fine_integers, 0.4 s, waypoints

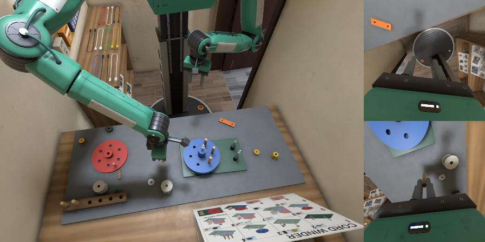R 548 -195 129, 0 0 -100, 97 -25 0, 10. L 245 28 182, 0 0 -100, -55 -83 0, 44. Base. Camera 878 -198 851, -54 14 -83, 24 97 0
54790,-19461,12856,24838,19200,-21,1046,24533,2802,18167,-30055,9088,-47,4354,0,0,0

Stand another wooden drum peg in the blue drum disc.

52171,-9624,12958,24867,19265,70,0,24533,2753,18167,-30094,9014,80,4354,24,-4,2
